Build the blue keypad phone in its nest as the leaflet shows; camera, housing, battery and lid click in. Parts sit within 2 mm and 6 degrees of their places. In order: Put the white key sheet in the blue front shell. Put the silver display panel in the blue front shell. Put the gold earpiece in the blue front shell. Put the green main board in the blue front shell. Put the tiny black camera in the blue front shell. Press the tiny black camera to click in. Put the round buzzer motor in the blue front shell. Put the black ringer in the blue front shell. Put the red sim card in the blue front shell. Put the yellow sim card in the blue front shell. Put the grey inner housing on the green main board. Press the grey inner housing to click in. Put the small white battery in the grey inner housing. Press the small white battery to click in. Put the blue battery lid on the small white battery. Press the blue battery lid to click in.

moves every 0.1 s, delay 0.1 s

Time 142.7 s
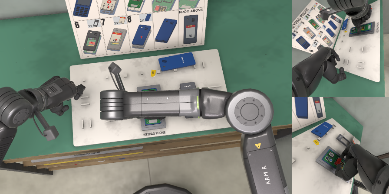C572 R503715311497600507597501523010t518529607i518564608m506544568r490541561l479540555e554651291 L444701309500600500433500426013t518473607i517433608m507457574r490460566l479461559e390687235

hold
hold
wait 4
R500502498500499500500
R499504498e497510502
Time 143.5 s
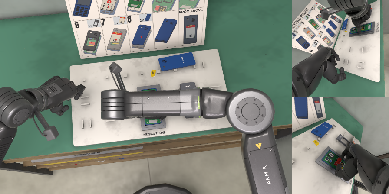C572 R503715311497600507597501523010t518529607i518564608m506544568r490541561l479540555e554651291 L444701309500600500433500426013t518473607i517433608m507457574r490460566l479461559e390687235

R499504498499499499500
R501503499
hold
hold
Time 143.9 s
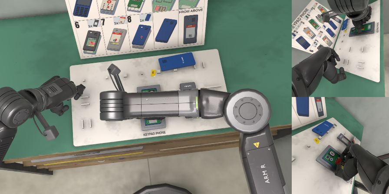C572 R502717311498600506597500524010t518529607i518564608m506544568r490541561l479540555e554654291 L444701309500600500433500426013t518473607i517433608m507457574r490460566l479461559e390687235

hold
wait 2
R500499500
R500498500
hold
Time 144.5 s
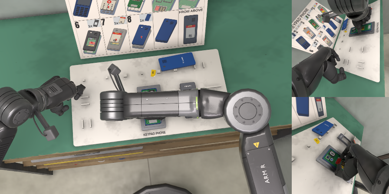C572 R502717311498600506597500524011t518529607i518564608m506544568r490541561l479540555e554654291 L444701309500600500433500426013t518473607i517433608m507457574r490460566l479461559e390687235

R500499499501500501500
hold
R501499499
Ri500497499
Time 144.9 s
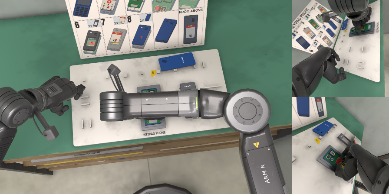C572 R502717311497600507597501524011t518529607i518564608m506544568r490541561l479540555e554654291 L444701309500600500433500426013t518473607i517433608m507457574r490460566l479461559e390687235

Rt500501500i500499500
Rt500499500i500501500
Rt500498500
Rt500497500i500503500
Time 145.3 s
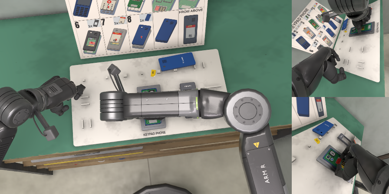C572 R502717311497600507597501524012t518528607i518564608m506544568r490541561l479540555e554654291 L444701309500600500433500426013t518473607i517433608m507457574r490460566l479461559e390687235

Ri500504500m500500503r500500502l500500502
Rm500500504r500499503l500499502
Rm500500504r500499503l500499503
Rt499500500m500500503r500500502l500500502
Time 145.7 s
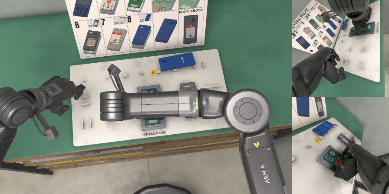C572 R502717311497600507597501524016t518526607i518568608m506544572r490540564l478539558e554654291 L444701309500600500433500426013t518473607i517433608m507457574r490460566l479461559e390687235

Ri499500500r500500502
Rl501500501
Rm500500501
hold
R501498499
R501494499
R501490499
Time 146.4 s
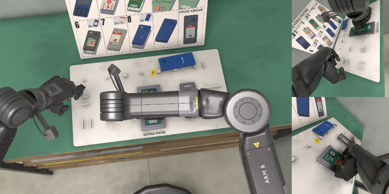C572 R502717311497600507597501524016t517525607i517568608m506544574r490540566l479539559e554654291 L444701309500600500433500426013t518473607i517433608m507457574r490460566l479461559e390687235

R501487500
R501488500
R501492499
hold
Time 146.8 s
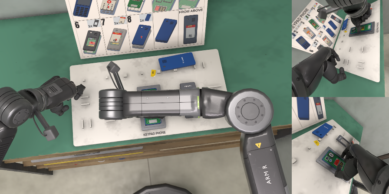C572 R502712311497600507597501524016t517525607i517568608m506544574r490540566l479539559e554652291 L444701309500600500433500426013t518473607i517433608m507457574r490460566l479461559e390687235

hold
hold
B504500500
B514500500
R501499501 B524500500
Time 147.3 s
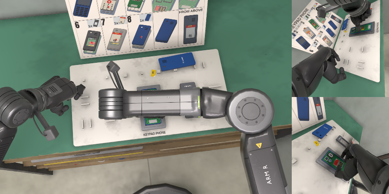C572 R502712312497600507597501524016t517525607i517568608m506544574r490540566l479539559e554652293 L444700310500600500433500426013t518473607i517433608m507457574r490460566l479461559e390687237

B527500500
B519500500
hold
hold
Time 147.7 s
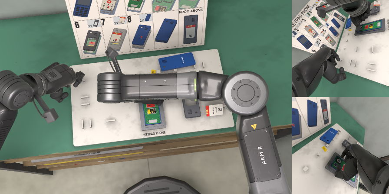C572 R500713323497600506597501524016t517526607i517568608m506544574r490540566l479539559e553652301 L443702321500600499433499426013t518473607i517433608m507457574r490460566l479461559e389687245

hold
hold
hold
hold
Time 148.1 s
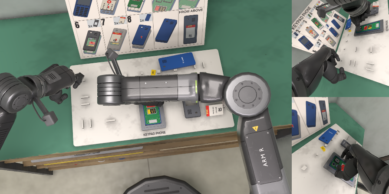C572 R501712320497600507597501524016t517526607i517568608m506544574r490540566l479539559e553652301 L443701318500600500433500426013t518473607i517433608m507457574r490460566l479461559e389687244

hold
hold
R502498504500506500500t501503500i501497500 L501498498
R503499511500514500500t500502499i500497499m500500499
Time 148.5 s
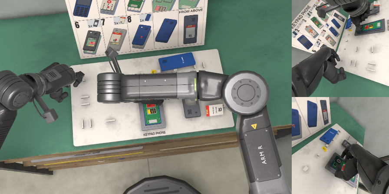C572 R501712321497600507597501524016t517526607i517568608m506544574r490540566l479539559e552652301 L443701319500600500433500426013t518473607i517433608m507457574r490460566l479461559e389687244

R504500518501522500500t500503499i500497499m500500497r500500498l500500498e486501497
R505500523501527499500t500499500i500499500m500500501r500500501l500499500e479498494
R506500525501531499500t500501500i500498500m500499500r500500499l500500499e476499492
R506503524501531499500i500499500m500500502r500500501l500500501e471504491
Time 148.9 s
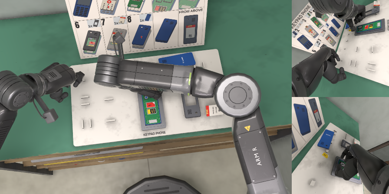C572 R502712330501600507600500491012t517528606i517565608m506544573r490540565l479539559e545652299 L443701319500600500433500426013t518473607i517433608m507457574r490460566l479461559e389687244

R505506522501527500500i500498500m500500501e469508491
R504508518501522500500i500501500e471512490
R503507511501513500500i500501500e480512493
R502505504501505500500i500501500
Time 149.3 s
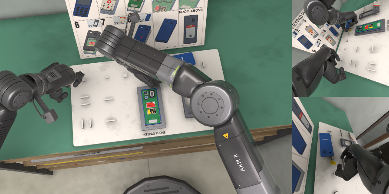C572 R504715338504600507591499458010t517529606i518564608m506543574r490540566l479539559e536655296 L443701319500600500433500426013t518473607i517433608m507457574r490460566l479461559e389687244

R502502500
Ri500499500
hold
hold
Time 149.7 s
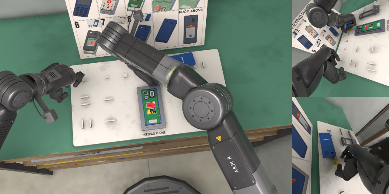C572 R504717339505600508589499454010t517529606i518565608m506543574r490540566l479539559e534657295 L443701319500600500433500426013t518473607i517433608m507457574r490460566l479461559e389687244

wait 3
R501502499500501500500
R501505499
R500507499
R500506499
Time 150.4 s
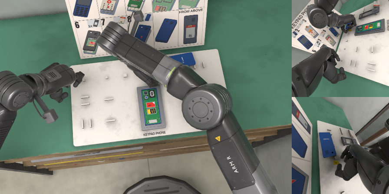C572 R504718339505600507588499453010t517529606i518565608m506543574r490540566l479539559e534658295 L443701319500600500433500426013t518473607i517433608m507457574r490460566l479461559e389687244

R501504498
R502503498e502507502
hold
hold
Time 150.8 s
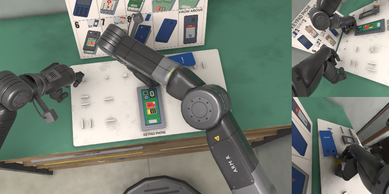C572 R503720339505600508588499453010t517529606i518565608m506543574r490540566l479539559e535660296 L443701319500600500433500426013t518473607i517433608m507457574r490460566l479461559e389687244

hold
hold
R501499499500501501500
R501500499
R501502499
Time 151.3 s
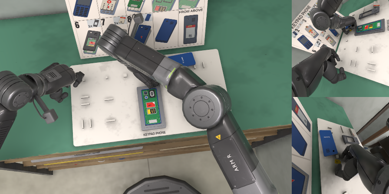C572 R503721339504600507588500452010t517529606i518565608m506543574r490540566l479539559e535660296 L443701319500600500433500426013t518473607i517433608m507457574r490460566l479461559e389687244

hold
R501501498
hold
hold
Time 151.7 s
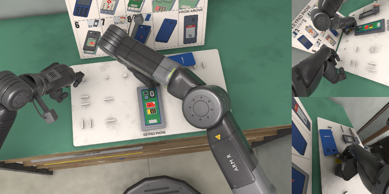C572 R503721339504600507588500452010t517529606i518564608m506543574r490540566l479539559e535661296 L443701319500600500433500426013t518473607i517433608m507457574r490460566l479461559e389687244

hold
hold
R501500499
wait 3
R502501499499500498500e490503495
R501500499499500497500i499501500e484503492
R501500499499500498500e487503494
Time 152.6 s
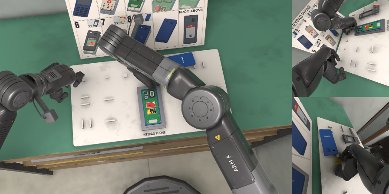C572 R503722339506600507588498452010t517529606i518564608m506543574r490540566l479539559e531661294 L443701319500600500433500426013t518473607i517433608m507457574r490460566l479461559e389687244

R501500499
Rt500500501i500499500
hold
hold
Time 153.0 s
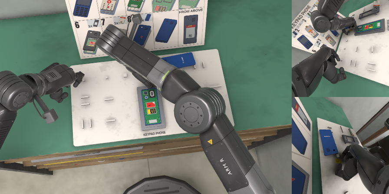C572 R503722339507600506588497452009t517530606i518564608m506543574r490540566l479539559e530661294 L443701319500600500433500426013t518473607i517433608m507457574r490460566l479461559e389687245

Rt501500502
Rt501499502
R502500499501500501500
R503501498502500503500
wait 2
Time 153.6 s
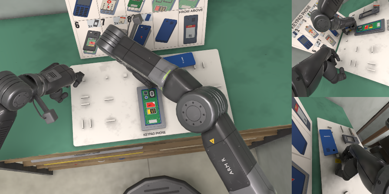C572 R503721339504600508588500452009t518529606i518564608m506543574r490540566l479539559e533658295 L443701319500600500433500426013t518473607i517433608m507457574r490460566l479461559e389687245

hold
Rt500503500i500498500
R501500499t500505500i501495500
hold
Ri501495500
Ri500495500
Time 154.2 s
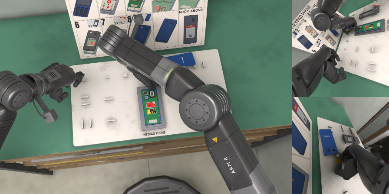C572 R503721339504600508588500452004t518532607i519560608m506543574r490540566l479539559e533659295 L443701319500600500433500426013t518473607i517433608m507457574r490460566l479461559e389687245

Rt500498500i500499500
Rt500500499i500498499m500500498r500500499l500500499
Rm500500497r500500497l500500498
Rt500503499i500498499m500500497l501500497
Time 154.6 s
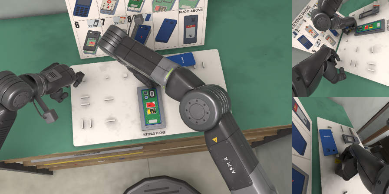C572 R503721339504600508588500452004t518532606i518559608m506543573r490540565l478539558e533659295 L443701319500600500433500426013t518473607i517433608m507457574r490460566l479461559e389687245

Rm500500497r500500497
hold
Rm500500498r500501498l500501499
hold
R501499499
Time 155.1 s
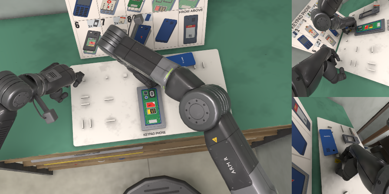C572 R503721339504600508588500452004t518533606i518559608m506543569r490541561l479540556e533659295 L443701319500600500433500426013t518473607i517433608m507457574r490460566l479461559e389687245

R502498499
R502497499
R502494499e501502501
R502491498500499500500e502500501
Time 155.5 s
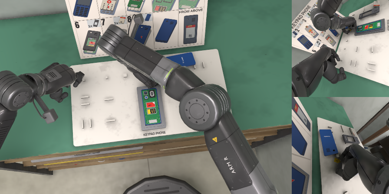C572 R503721339504600508588500452003t518533606i518559608m506543569r490541561l479540555e533658295 L443701319500600500433500426013t518473607i517433608m507457574r490460566l479461559e389687245

R502490497500497500500e504497501
R502488495500494500500e507493502
R502489492500489500500e513491504
R502490489500483500500e518490506
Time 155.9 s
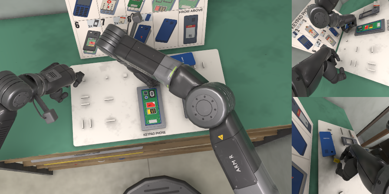C572 R504716337504600508592500460003t518533606i518559608m506543569r490541561l479540555e537655296 L443701319500600500433500426013t518473607i517433608m507457574r490460566l479461559e389687244

R502491486500476500500e523492508
R502493483500471500500e527498510
R502495481500467500500e528502510
R501497480500464500500e526495506
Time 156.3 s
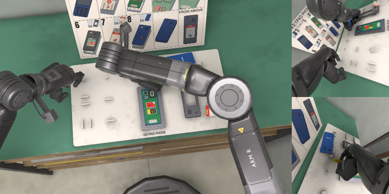C572 R504714331501600509600499500003t518533606i518559608m506543569r490541561l479540555e549653300 L443701319500600500433500426013t518473607i517433608m507457574r490460566l479461559e389687245

R501497479500462500500e520473497
R502498477500460499500e519466493
R503499476500460499500e522474494
R502499477499459499500
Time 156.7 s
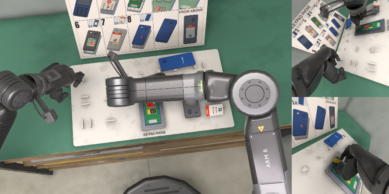C572 R504713322496600509585499553003t518533606i518559608m506543569r490541561l479540555e558642299 L443701319500600500433500426013t518473607i517433608m507457574r490460566l479461559e389687244

R503501478500460499500
R502499480500462500500e529497501
R502499480500464500500e529500501
R501499482500468500500
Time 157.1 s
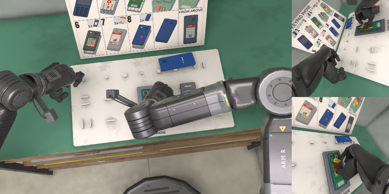C572 R504713314493600506543498590003t518533606i518559608m506543569r490541561l479540555e570640299 L443701319500600500433500426013t518473607i517433608m507457574r490460566l479461559e389687245

R501500484500473500500 L501500499
R501499488500478500500
R501500491500485500500
R501501494500490501500
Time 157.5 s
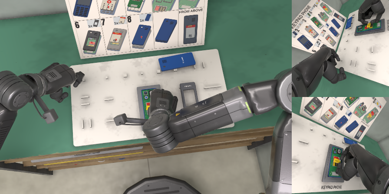C572 R504714309492600504512497599003t518533606i518559608m506543569r490541561l479540555e578640298 L443701319500600500433500426013t518473607i517433608m507457574r490460566l479461559e389688245

R501502497
R502503499
R501502499500500500500
hold
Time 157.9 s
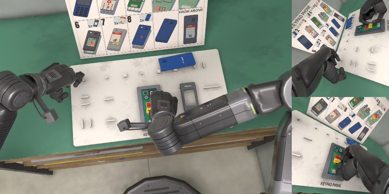C572 R504715308491600503508498600003t518533606i518559608m506543569r490541561l479540555e579641299 L443701319500600500433500426013t518473607i517433608m507457574r490460566l479461559e389688245

hold
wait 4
R502500500500498503500
R503501500500496507500
R505502499500495510500e525507499
